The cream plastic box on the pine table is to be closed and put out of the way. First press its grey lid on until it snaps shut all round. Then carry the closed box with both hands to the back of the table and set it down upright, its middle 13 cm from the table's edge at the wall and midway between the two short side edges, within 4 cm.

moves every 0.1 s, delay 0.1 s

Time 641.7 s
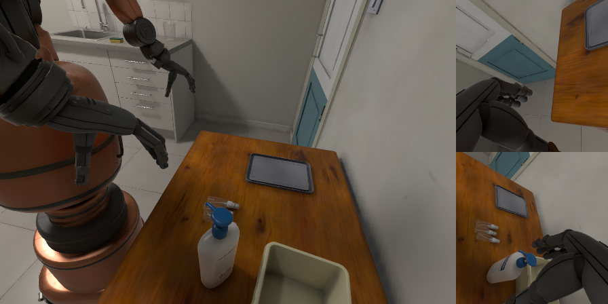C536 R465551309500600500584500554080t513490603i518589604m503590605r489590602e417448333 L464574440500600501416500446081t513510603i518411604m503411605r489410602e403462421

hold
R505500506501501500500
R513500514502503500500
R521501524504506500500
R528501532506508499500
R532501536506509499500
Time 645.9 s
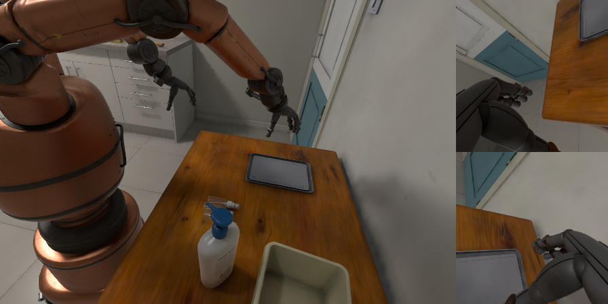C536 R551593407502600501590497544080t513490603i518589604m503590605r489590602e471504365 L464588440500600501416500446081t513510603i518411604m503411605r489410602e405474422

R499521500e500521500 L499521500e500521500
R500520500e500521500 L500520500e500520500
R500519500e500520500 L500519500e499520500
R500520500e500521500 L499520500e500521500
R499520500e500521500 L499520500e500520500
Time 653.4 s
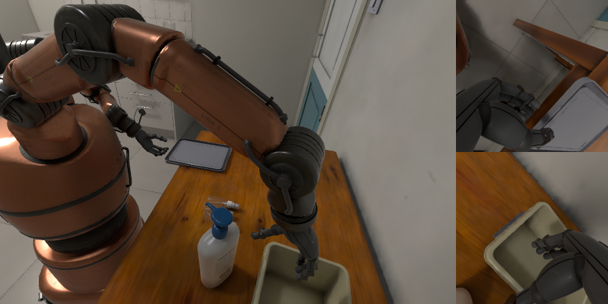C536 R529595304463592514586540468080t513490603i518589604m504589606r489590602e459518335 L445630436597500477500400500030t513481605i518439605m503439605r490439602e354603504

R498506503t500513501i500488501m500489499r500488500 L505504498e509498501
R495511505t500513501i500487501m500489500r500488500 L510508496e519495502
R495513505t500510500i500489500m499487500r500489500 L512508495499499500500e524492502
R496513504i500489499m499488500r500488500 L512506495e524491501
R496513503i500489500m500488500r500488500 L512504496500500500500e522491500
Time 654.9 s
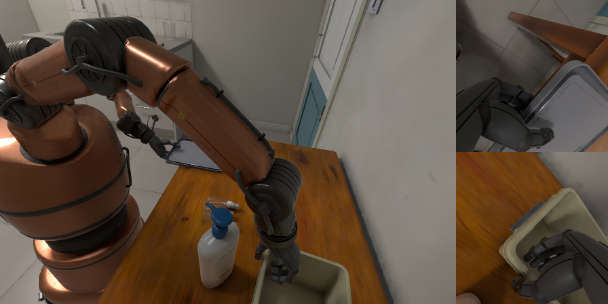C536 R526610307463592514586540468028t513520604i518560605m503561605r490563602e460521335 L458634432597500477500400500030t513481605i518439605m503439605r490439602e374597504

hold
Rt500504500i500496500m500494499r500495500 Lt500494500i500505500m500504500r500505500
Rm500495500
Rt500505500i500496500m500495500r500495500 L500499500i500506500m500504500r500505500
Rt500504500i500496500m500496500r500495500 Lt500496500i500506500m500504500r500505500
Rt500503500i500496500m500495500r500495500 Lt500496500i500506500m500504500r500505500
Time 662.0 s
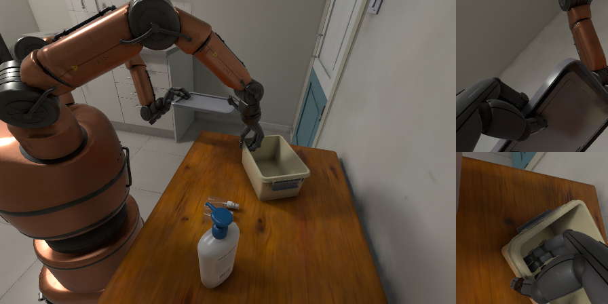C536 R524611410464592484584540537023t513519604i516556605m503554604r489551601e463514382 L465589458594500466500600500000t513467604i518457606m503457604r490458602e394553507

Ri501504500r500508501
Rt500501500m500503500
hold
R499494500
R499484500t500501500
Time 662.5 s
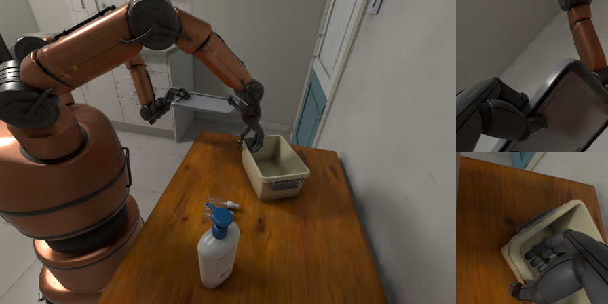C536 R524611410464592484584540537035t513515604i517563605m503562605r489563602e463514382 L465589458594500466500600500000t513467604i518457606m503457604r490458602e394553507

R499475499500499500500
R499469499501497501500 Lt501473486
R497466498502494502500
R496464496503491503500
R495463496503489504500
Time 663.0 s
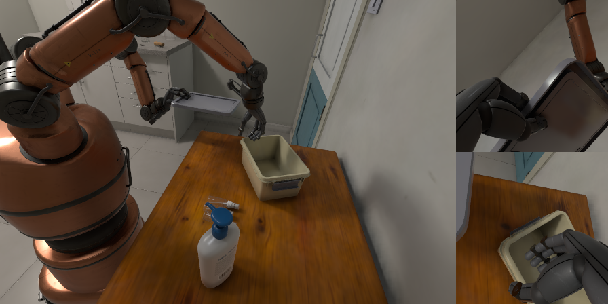C536 R523596410463592483581540543034t513516604i517563605m503563605r489563602e460507378 L465589458594500466500600500000t513467604i518457606m503457604r490458602e394553507

R495463496503489505500
R496465496502490504500
R496470496502491503500
R497478498502493502500
R499490498
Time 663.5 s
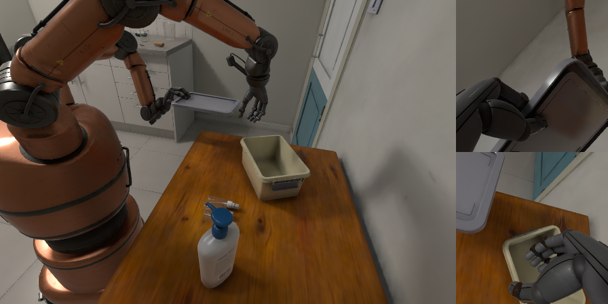C536 R521578408461590480569543559034t513516604i517563605m503563605r489563602e457502372 L465589458594500466500600500000t513467604i518457606m503457604r490458602e394553507

hold
R500500500
hold
Rt500499500i500501500m500499500
Rt500494501i499508501m500493497r500496498
Rt500484501i498517501m501481483r501484489
Rt500478500i496520500m501476467r502471469
Rt500480498i496518497m501483463r502476462
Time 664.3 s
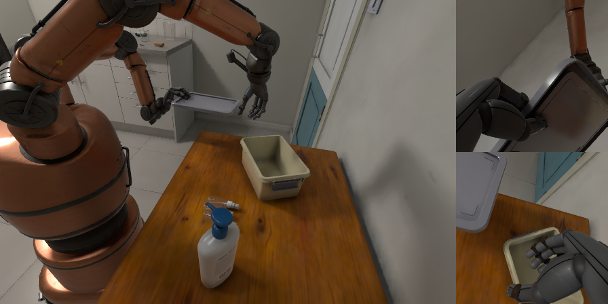C536 R521577407460590480568543560039t513510605i517571606m504554600r490557599e457502371 L465589458594500466500600500000t513467604i518457606m503457604r490458602e394553507

Rt500487498i498510498m501493478r501488469
Ri499504498m501498491r501498485
Rm500500496r500499494
Rr500501496
Rt500503501i500498501
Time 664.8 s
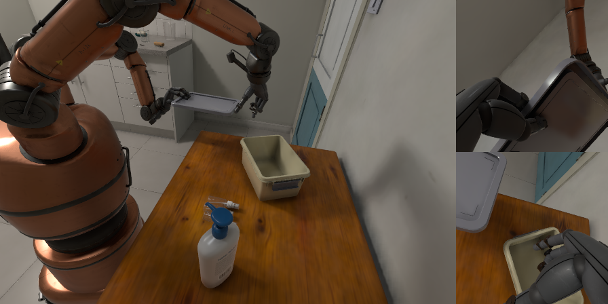C536 R521577407460590480568543560060t513490603i513588604m505536565r492533559e457502371 L465589458594500466500600500000t513467604i518457606m503457604r490458602e394553507

R492498504502497498500t500509500i499489498r500501498
R482496509505494495500t500514495i499482489
R474494512507491493500t500514489i500485487 L499499500t501474486i498520489
R471494514507490492500t500512487i501491489
R471495514508490492500t500511491i501492496
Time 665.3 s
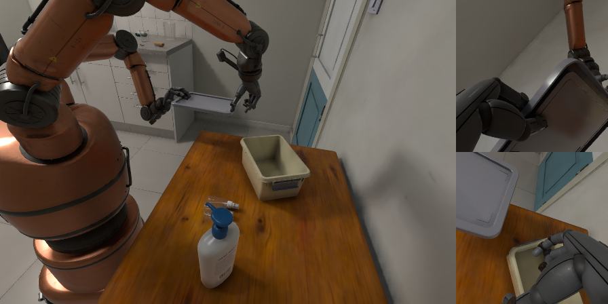C536 R515575411468593483565535568037t513504600i512570595m505537563r492534556e452496367 L465589458594500466500600500000t513467604i518457606m503457604r490458602e394553507

R471494515508489492500t500509495i500497499
R471494514508489491500t500503498i500496500
R470494514508490491500t500501500i500499500
R470495514508490492500t501505499i501494498m500500498r500500498
R471495514508489492500t500502500i500499500m501500500r500500499
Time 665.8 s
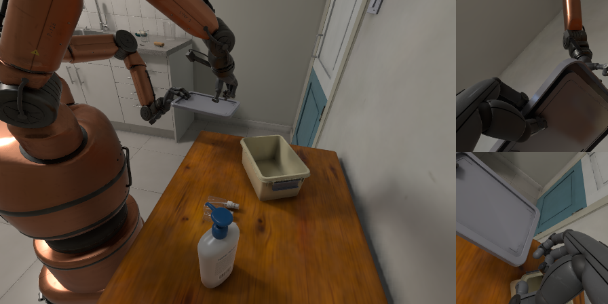C536 R499573419486599492554514583023t513514590i513564591m505537563r492534556e441487360 L465589458594500466500600500000t513467604i518458605m503457604r490458603e394553507

R472495514508489492500t501505499i501493499m500500499r500500499
R471495514508490492500t500498500i500500501m500500501r500500501
R472495514508490492500t500499501i500502501
R474495513508491493500
R483497508505494495500
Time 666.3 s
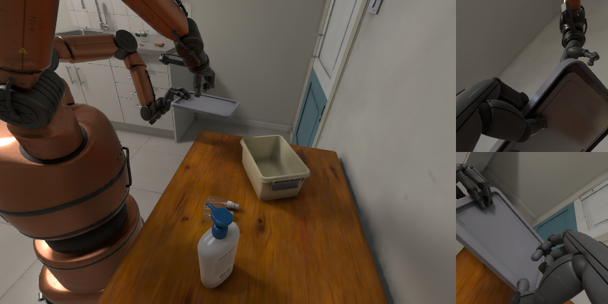C536 R484570427502600506537494593019t514517590i514560591m505537562r492534555e433484353 L465589458594500466500600500000t513467604i518458605m503457604r490458603e394553507

R493499503502497498500
hold
hold
R502509502
R503518504502501501500
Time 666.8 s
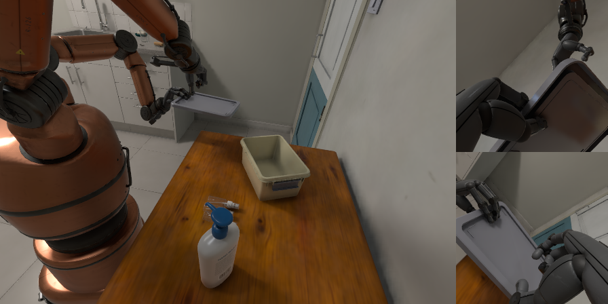C536 R480569429505599511531488594020t513516591i514562592m505537562r492534556e432484350 L465589459594500466500600500000t513467604i518458605m503457604r490458603e394553507

R504524505503501501500
R504525505503501501500
R503524505502501501500
R502522504502501500500
R501518503
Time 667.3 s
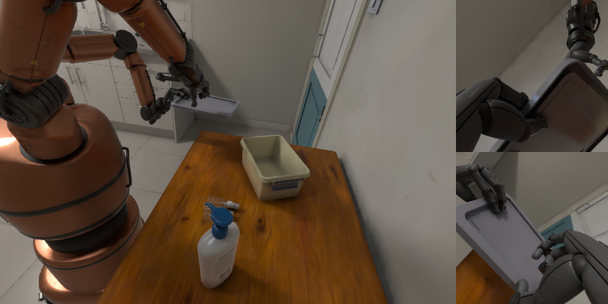C536 R482581432504599515533485593020t513516591i514562592m505537562r492534556e444492349 L465589458594500467500600500000t513467604i518458605m503457604r490458603e394553507

R501515501
R500514500
R499513499
R499507499
hold
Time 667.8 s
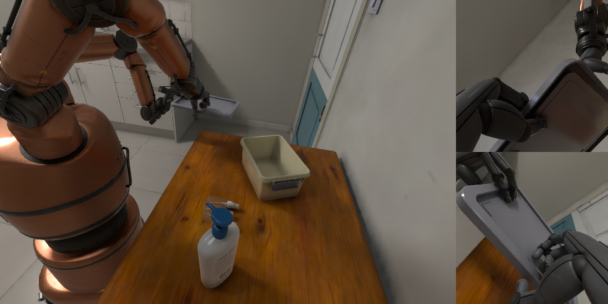C536 R482590433504599516534484593020t513516591i514562592m505537562r492534556e451499348 L465589459594500467500600500000t513467604i518458605m503457604r490458603e394553507

hold
hold
Rt501506500i500495500
hold
Ri501495500
Rt500502499i501495500
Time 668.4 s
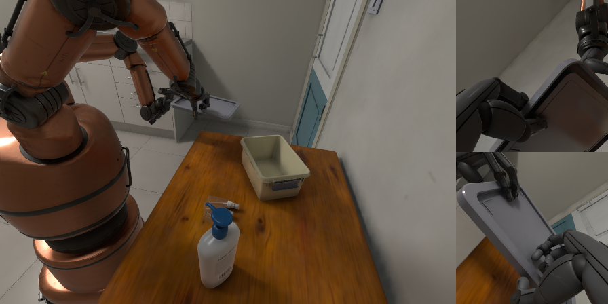C536 R482591432504599516534484593015t514520591i514559592m505537562r492534556e451500347 L465589458594500466500600500000t512467604i518458605m503457604r490458603e394553507

R500500500i501495500
Rt500501500i500495500
Rt500502500i500495500
Rt500503500i500495500
Rt501504500i501495500
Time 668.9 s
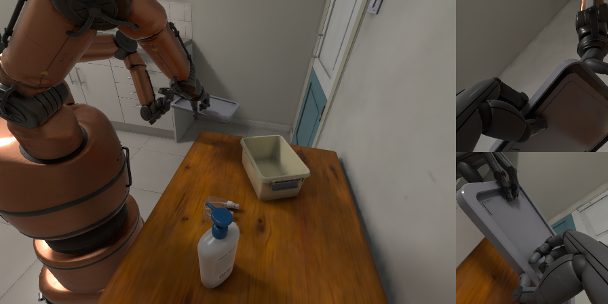C536 R482591433504599516534484593009t514523591i515552592m505537562r492534556e451500348 L465589458594500466500600500000t512468604i518458605m503457604r490457603e394553507

Rt501502500i501495500
Rt501502498i501497498 Lt502473487i498518490r500505497
Rt501509495i502492494m500500498r500500498
Rt501515492i502487491m500500497
Rt501516492r500500497
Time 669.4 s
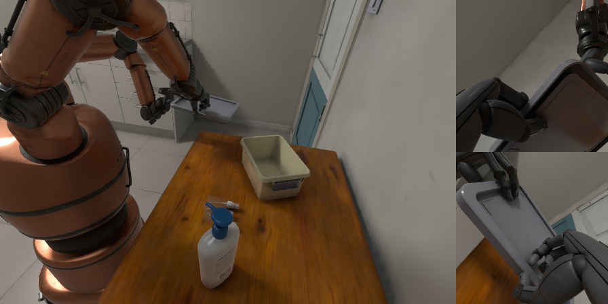C536 R482591432504599516534484593006t515524591i516549591m505537562r492534555e451500347 L465589459594500466500600500000t512468604i518458605m503457604r489458602e394553507

Rt501517491i502485491m500500497
R499500500500500500500r500500498
Rm500500497r500500498
Rr500500498
hold
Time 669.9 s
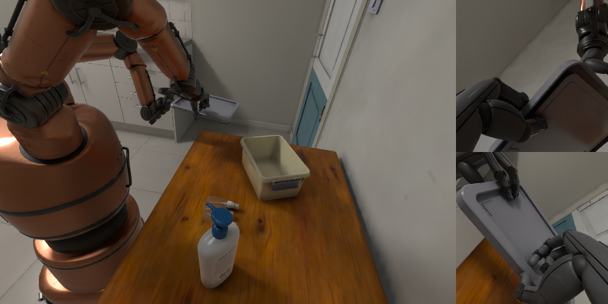C536 R482591432504599516534484593005t514525591i515549592m505537557r492534551e451500348 L465589458594500466500600500000t512468604i518458605m503457604r488457602e394553507

Rm500500498r500500498 Lt501479491i498513494m501503498r501503499
Lt500493497i499505498m500501499r500501500
Lt500501500i500499500m500499500r500499500
Ri503485491m500500498r500501498 Lt500503500i499497500m499497500r500496500
Lt500504500i500495500m500495500r499494500
Lt500514500i501483500m500489500r499481500
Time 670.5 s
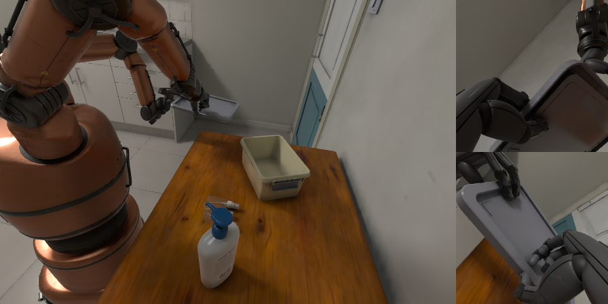C536 R482591432504599516534484593005t514525591i515549592m505537555r492534549e451500348 L465589458594500466500600500002t512470604i518456605m503456604r488456603e394553507

Lt500514500i499486500m500488501r500485500
Rm500501499r500501499 Lt500509500i499489500m500489501r501491499
Lt500502500m500494501r502498499
hold
R501499499 L498500500
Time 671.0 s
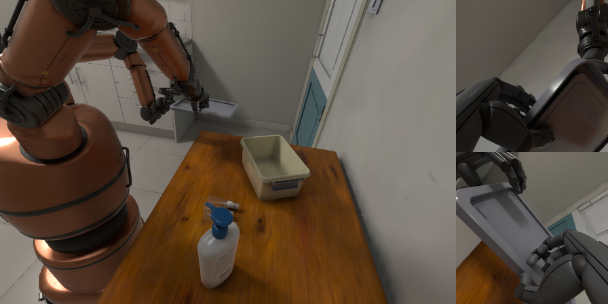C536 R482591432504599516534484593005t514525591i516549593m505538553r492536547e451500348 L465589458594500467500600500030t512483605i518441605m503441605r488440602e394553507

R510497494 L490500503t500499500
R520495488500501500500 L481499507
R527496482500507500500 L475499510500500501500e480497513
R529498478501513499500 L474499511501500502500e472500517
R526500477501516499500 L476497513502501505500t500499500
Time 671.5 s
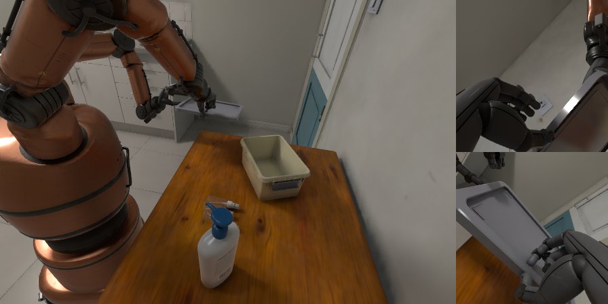C536 R490590428505599515538484591005t513526591i516549593m505538553r492536547e450500346 L458589461594500467499600500029t512482605i517440605m503441605r489440602e389552510

R524502477501518498500t505515492i503483488 L481495515504501510500
R523504476500519498500 L487494515506501514500t500499500
R523504477500519499500 L492492515506501515500
R523503478501519499500t504513495i504482486 L494492514506501514500
R523503478501520498500 L496494512505501513500
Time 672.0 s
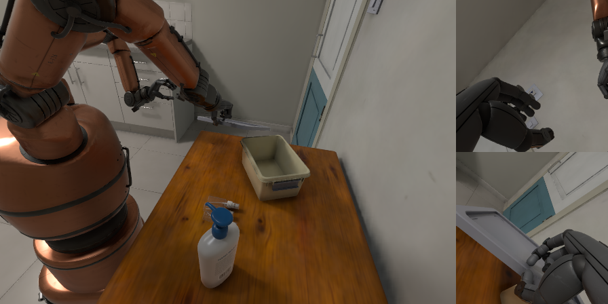C536 R504591415512598514565482574004t515528588i515551595m505538553r492536547e449500342 L449587469592521466480598508028t512481605i517440605m503441605r489440602e377537515

R522503477500520498500t501511497i504482485e501504498 L498496506503501508500
R522504477500519499500e503504499
R523504477501519499500
R523503478501519498500
R523505477500519498500
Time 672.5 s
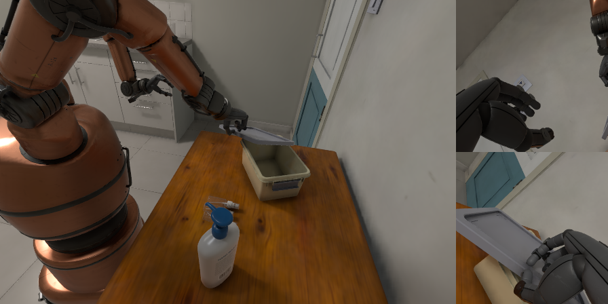C536 R516593403518598510587479546004t515528589i515550595m505538553r492536547e451502342 L448586472588534466468594512028t512481605i517440605m503441605r489440602e374527513

R522506478500517499500
R518511482500512499500
R513514486500506499500
R507510492
R502503497t502515493
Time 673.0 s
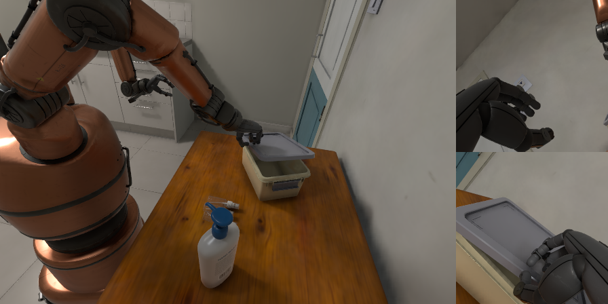C536 R527598392522597505595478522005t515526591i516549593m505538553r492536547e455506342 L448586472588534467469594512028t512481605i517440605m503441605r489440602e374527513

hold
hold
hold
hold
R500501499504500501500
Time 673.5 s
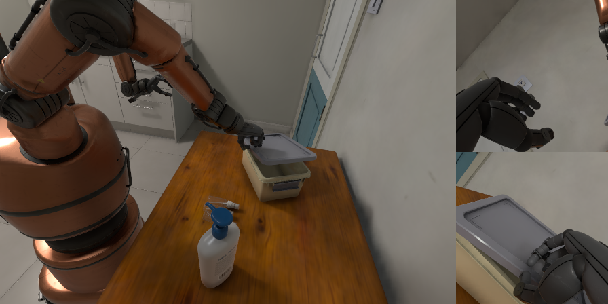C536 R528599391522597505595478522005t515526591i516549593m505538553r492536547e455507342 L448586472588534467469594512028t512481605i517440605m503441605r489440602e374527513

R500502498509500501500
R501504497512500502500
R501504496513499502500
R501503497512499501500
R501503497510500501500
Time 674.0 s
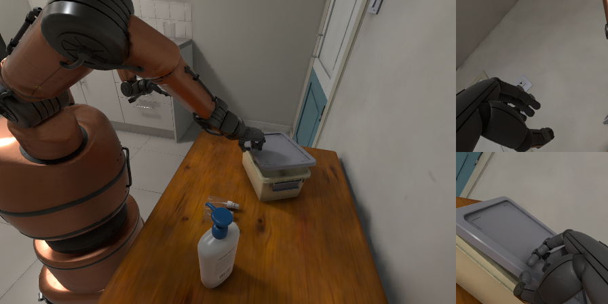C536 R528601391519596520595477519005t515526591i516549593m505538553r492536547e455512334 L448586472588534467469594512028t512481605i517440605m503441605r489440602e374527513

R501502499506500501500i504483486
hold
hold
hold
R499502499501496501500
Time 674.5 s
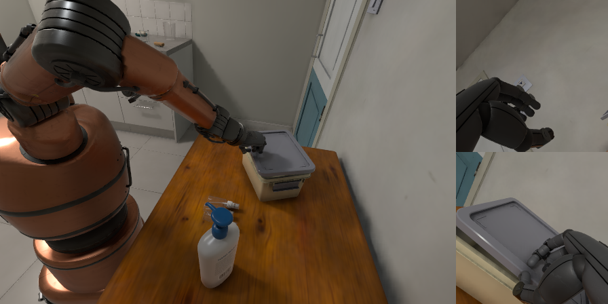C536 R528602391517594529596477517005t516526591i515549593m505538553r492536547e455516329 L448586472588534467469594512028t512481605i517440605m503441605r489440602e374527513

R499505499502492502500
R500507499502493502500
R500507500501496501500
R500507500500498501500
R500507500
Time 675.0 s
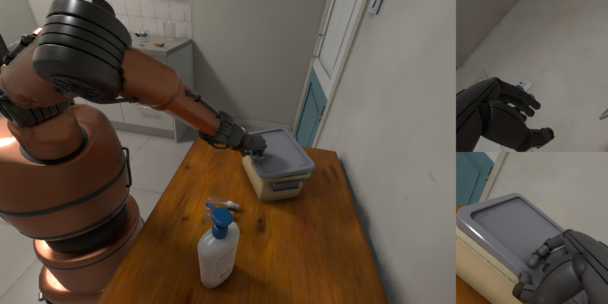C536 R528605390512594533594479525005t516525592i515548592m505538553r492536547e455520327 L448586472588534467469594512028t512481605i517440605m503441605r489440602e374527513

R500507500
R500506500
R500504500
hold
hold
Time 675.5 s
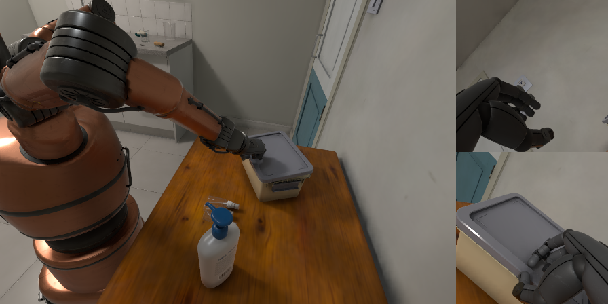C536 R528608391511594533594480526005t515525591i515549592m505538553r492536547e456522327 L448586472588534467469594512028t512481605i517440605m503441605r489440602e374527513

L500500500
R500500500
R499494500
R499487500
R500483500
R500484500
